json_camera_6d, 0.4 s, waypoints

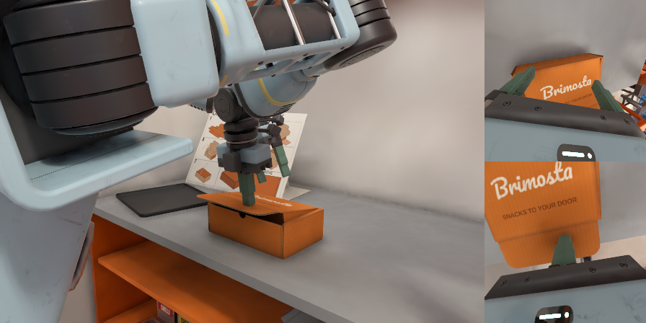R 14 81 823, 12 95 29, 73 12 -67, 0. L 77 34 971, 32 95 -3, 42 -17 -89, 110. Base. Camera 361, -1 -98 -20
{"right": {"position": [0.014, 0.081, 0.823], "rotation": [0.672, -0.292, 0.680, 0.731, 0.118, -0.672], "gripper": 0.000}, "left": {"position": [0.077, 0.034, 0.971], "rotation": [0.849, -0.270, 0.453, 0.422, -0.169, -0.891], "gripper": 0.110}, "base": [0.000, 0.000, 0.000]}

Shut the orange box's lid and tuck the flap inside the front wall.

{"right": {"position": [0.014, 0.084, 0.823], "rotation": [0.672, -0.292, 0.680, 0.731, 0.119, -0.672], "gripper": 0.000}, "left": {"position": [0.115, 0.092, 0.959], "rotation": [0.876, -0.216, 0.431, 0.383, -0.231, -0.894], "gripper": 0.110}, "base": [-0.001, 0.000, 0.000]}
